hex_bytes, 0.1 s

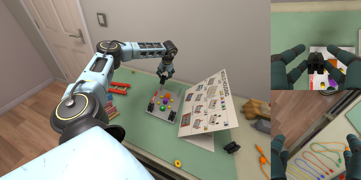R 503 333 -150, 0 100 0, -35 0 94, 112, tips 19 -66 131, 19 66 131, -19 66 131, -19 -66 131. L 199 448 589, 13 95 28, 89 1 -46, 39, tips 19 28 131, 19 -27 131, -19 -21 133, -19 21 133. Base. Head 56 45. Camera 607, 0 71 71, 100 0 0

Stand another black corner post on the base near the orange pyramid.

8008008008008008000008008008008008008008008008008008008007F480082C800800800A5B800800800800800800800800800800800800800800800800800
